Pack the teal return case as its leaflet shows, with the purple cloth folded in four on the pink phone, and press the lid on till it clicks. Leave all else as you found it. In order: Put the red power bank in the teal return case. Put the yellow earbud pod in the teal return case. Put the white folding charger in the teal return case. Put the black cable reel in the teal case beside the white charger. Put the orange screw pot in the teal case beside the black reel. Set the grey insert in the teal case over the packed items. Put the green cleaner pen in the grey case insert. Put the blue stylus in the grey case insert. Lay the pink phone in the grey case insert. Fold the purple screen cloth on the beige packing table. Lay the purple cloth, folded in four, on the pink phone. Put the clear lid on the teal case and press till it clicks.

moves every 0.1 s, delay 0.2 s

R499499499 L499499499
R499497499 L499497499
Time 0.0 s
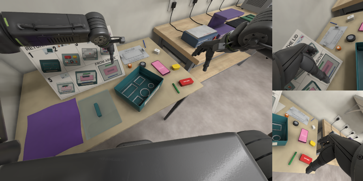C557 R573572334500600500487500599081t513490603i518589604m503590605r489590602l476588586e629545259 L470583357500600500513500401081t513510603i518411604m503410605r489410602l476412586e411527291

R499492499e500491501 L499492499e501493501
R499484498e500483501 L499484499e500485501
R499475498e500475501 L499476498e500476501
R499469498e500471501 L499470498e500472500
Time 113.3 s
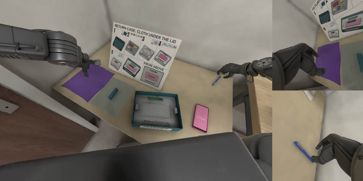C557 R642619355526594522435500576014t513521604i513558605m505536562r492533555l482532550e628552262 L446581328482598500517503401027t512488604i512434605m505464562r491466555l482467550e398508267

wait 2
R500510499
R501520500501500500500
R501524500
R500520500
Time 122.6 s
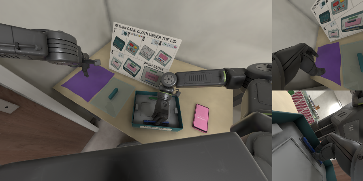C557 R527618281465589470498467406000t514530605i514547606m505537556r492535550l482534545e606561297 L446581328482598500517503401027t512488604i512434605m505464562r491466555l482467550e399508267

hold
hold
R500500499
hold
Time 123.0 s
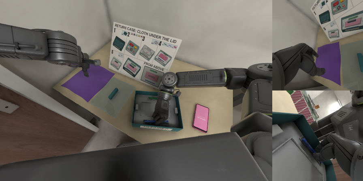C557 R528618281465589470496467406000t512530604i514547606m505536557r492535551l482534546e606561297 L446581328482598500517503401027t512488604i512434605m505464562r491466555l482467550e399508267

hold
R500500498501507500500t502506498
R500499496500513500500
R500500496500512500500
hold
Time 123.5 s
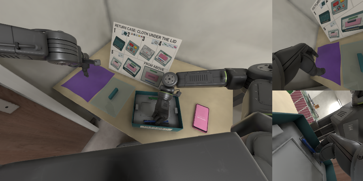C557 R528618281464589471494467406000t513530604i514547606m505536557r492535551l482534546e607561296 L446581328482598500517503401027t512488604i512434605m505464562r491466555l482467550e399508267

hold
hold
hold
R500500499
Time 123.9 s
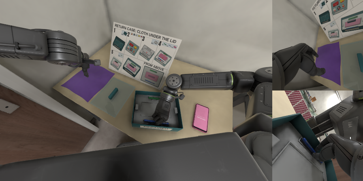C557 R527619281461589475484467407000t513530604i514547606m505536557r492535551l482534546e610561293 L446581328482598500517503401027t512488604i512434605m505464562r491466555l482467550e398508267

hold
hold
hold
R500500499500498500500
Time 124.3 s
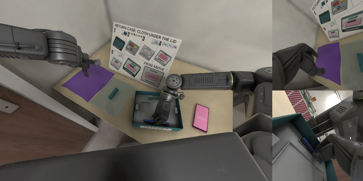C557 R527619281461589475485467407000t513530604i514547606m505536557r492535551l482534546e610561293 L446581328482598500517503401027t512488604i512434605m505464562r491466555l482467550e399508267

R500500499500496500500
hold
hold
hold
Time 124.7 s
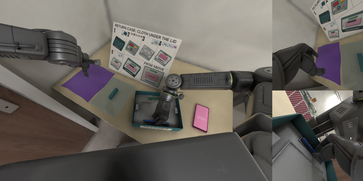C557 R527619281462589474487467407000t513530604i514547606m505536557r492535551l482534546e610561294 L446581328482598500517503401027t512488604i512434605m505464562r491466555l482467550e399508267

Rt500505499i500495499
Rt500502500i500498500
Rt500499500i500500499
Rt500498500i500501500
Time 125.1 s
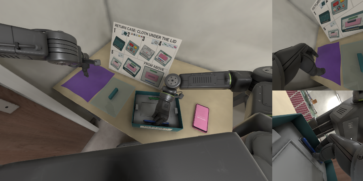C557 R527619281462589473488467406000t513531604i514547606m505536557r492535551l482534546e609561294 L446581328482598500517503401027t512488604i512434605m505464562r491466555l482467550e399508267

Rt500498500i500502500
Rt501497500i500502500
Rt501495500i500505499m500500501r500500501l500500501
Rt500495500m500500502r500500502
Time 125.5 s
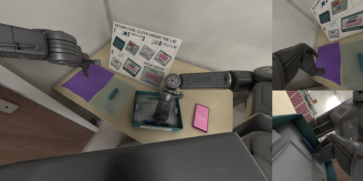C557 R527619281462589473488467406001t513529604i513549607m505536557r492535551l482534546e609561294 L446581328482598500517503401027t512488604i512434605m505464562r491466555l482467550e399508267

Rt500495500m500499503r500499503l500500501
Rt500495501i499501500l500500501
R500498499m500500502r500500502l500500501
R500489499t500495501r500500502l500500501e502492500
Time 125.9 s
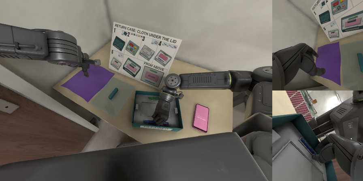C557 R527619281462589473488467406007t513525604i513554606m505536560r492534553l482534547e609561294 L446581328482598500517503401027t512488604i512434605m505464562r491466555l482467550e399508267

R500477499m500501501l500500501
R501464499t500501500m500501501l501499502
R504459499500502499500t500504500
R511469500499509497500m500500501
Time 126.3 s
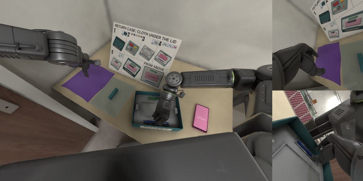C557 R527614280462589473488467406011t513521605i513554606m505536561r492534555l482534548e610559294 L446581328482598500517503401027t512488604i512434605m505464562r491466555l482467550e399508267

R519482501498516495500
R524493502498520494500
R527498501498521494500
R527500502498522494500
